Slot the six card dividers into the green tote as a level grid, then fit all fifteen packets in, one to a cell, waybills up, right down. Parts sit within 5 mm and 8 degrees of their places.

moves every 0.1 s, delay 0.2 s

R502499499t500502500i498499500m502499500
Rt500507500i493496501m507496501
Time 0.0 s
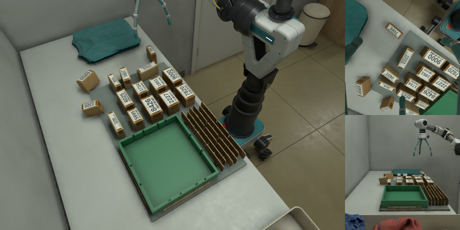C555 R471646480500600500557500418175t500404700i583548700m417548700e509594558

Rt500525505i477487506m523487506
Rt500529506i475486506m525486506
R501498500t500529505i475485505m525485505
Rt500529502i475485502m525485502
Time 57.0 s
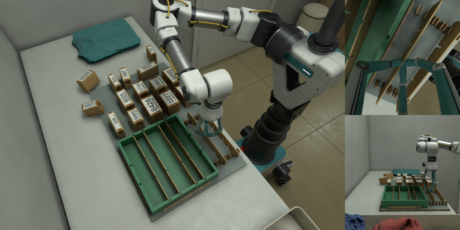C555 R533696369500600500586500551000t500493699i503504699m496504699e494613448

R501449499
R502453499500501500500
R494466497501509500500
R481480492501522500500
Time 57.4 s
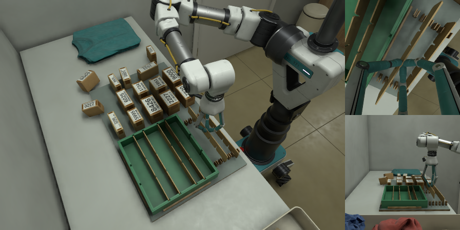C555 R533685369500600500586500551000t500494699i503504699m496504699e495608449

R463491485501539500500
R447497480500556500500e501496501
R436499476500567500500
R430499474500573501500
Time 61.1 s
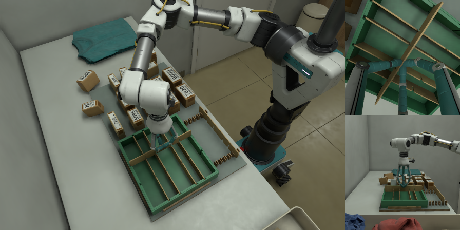C555 R490690353501600500553499415000t500494699i503504699m495504699e495609442

hold
hold
hold
R499501498
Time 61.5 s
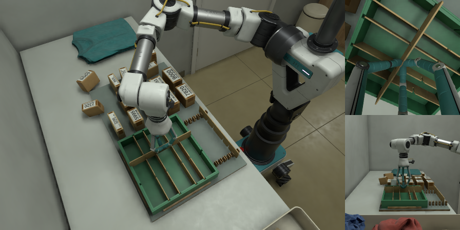C555 R490692353501600500553499415000t500494699i503504699m496504699e494609441

R497503497
R497505497
R498506498
R502506500
R505506502
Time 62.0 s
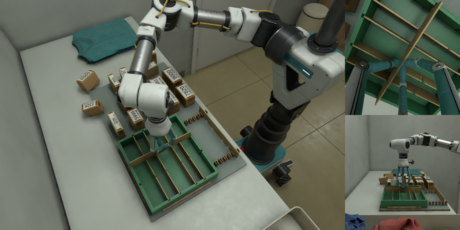C555 R489692353501600500553499415000t500494699i504504699m496504698e494610441

R505507502
R504507502
R500506499
R497506497
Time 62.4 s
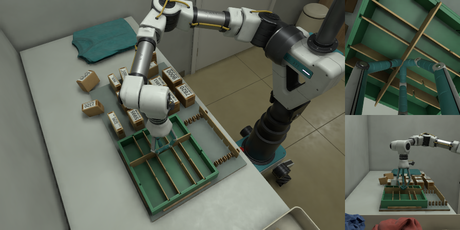C555 R490695353501600500553499415000t500494699i503504699m496504699e494611441

R497506497
R498506498
R500506499
R501506500
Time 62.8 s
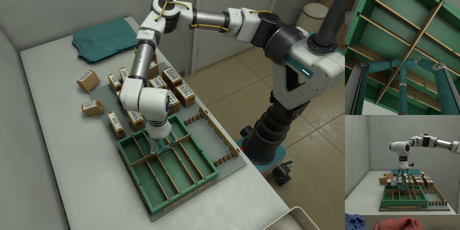C555 R489697353501600500553499415000t500494699i504504699m496504698e494612441

R501504500
Rt501519493i476485487
hold
hold
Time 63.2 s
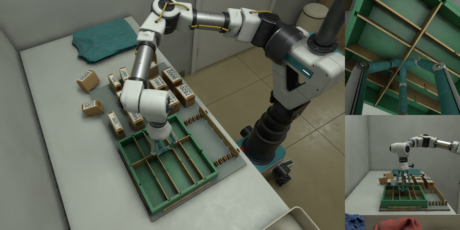C555 R489699353501600500553499415000t500494699i504504699m496504698e494613441

Rt500515494i482488491m518489491
Rt500505498i494496497m506496497
R501497500t500499500i501500500m499500500
R501493500t500499500i501501500m499500500
R502481500t500498500i501500500m499500500
R502468500t500498500i502500500m498501500
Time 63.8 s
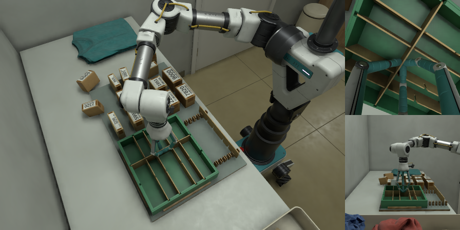C555 R489699353501600500553499415002t500492699i505505699m494505699e494613441

R506465502500497501500t500496500i504501500m497501500
R513470504500491501500m497501500
R530482511501479500500t500499500i503502500
R547491518501465500500t500499500i502501500m498500500e501495516
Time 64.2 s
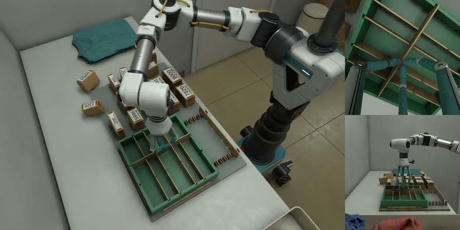C555 R490690353501600500554499416008t500488699i508506699m492506699e494609442

R566496526501450500500i502500500e501496521
R579498532500439500500e501498523
R587499535500433500500m499500500e501499519
R589500536500432500500
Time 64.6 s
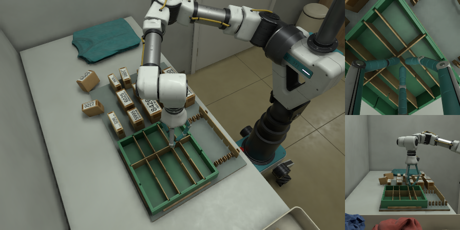C555 R508687361500600500587500451013t500487699i511507699m490506699e495606448

R586501534501434500500
R579503532501439499500
R563507525501451499500
R545510518501465499500
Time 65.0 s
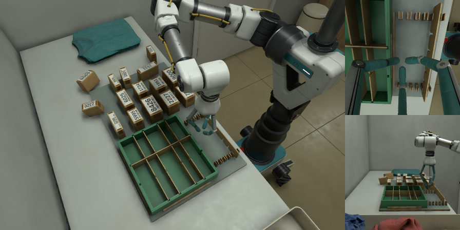C555 R532688371499600500599501514013t500487699i511507699m489506699e495606451

R526508510501480499500
R513505505
hold
hold
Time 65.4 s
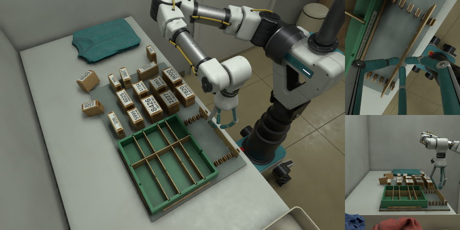C555 R546690377499600500586501550013t500487699i511507699m489506699e495608448

hold
R501499499
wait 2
R501499499
hold
R501499499
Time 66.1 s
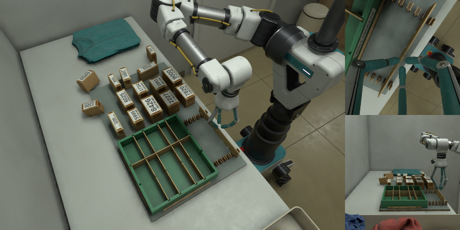C555 R546691377500600500586500551013t500487699i511507699m489506699e495608447

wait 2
R501505499e499501504
R501511500
R501515500
R502514500
R502510500
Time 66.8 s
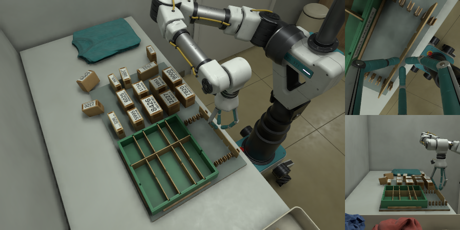C555 R546692377500600500586500551013t500487699i511507699m489506699e495608447

hold
hold
hold
hold
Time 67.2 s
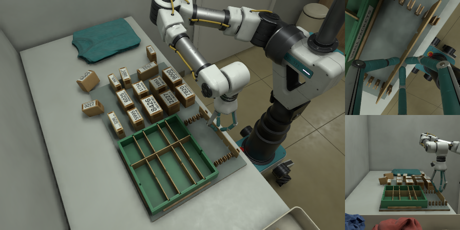C555 R546696377500600500586500551013t500487699i511507699m489506699e494610446

Rt500505500i496497500m504498500
hold
Rt500505500
Rt500501500i496497500m504498500
Ri495497500
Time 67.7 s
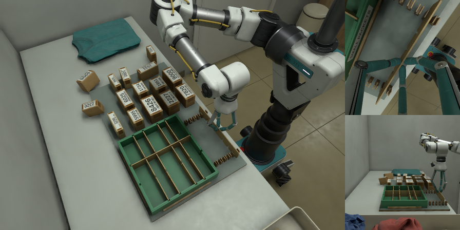C555 R546696377500600500586500551006t500491700i508505700m492505699e494610446

Rm500499500
Rt500506498i495497497m504497498
Rt500513495i486492492m514492493
Rt500520491i478486487m523487488
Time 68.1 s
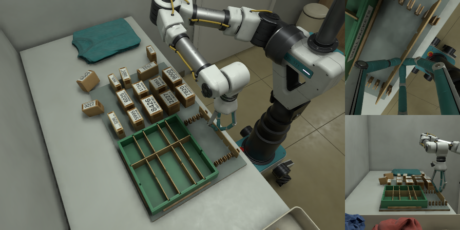C555 R546696377500600500586500551003t500490700i505504700m493504700e494610446

Rt500521491i476485487m524485487
R501495499t500519492
R501486499
R501472499
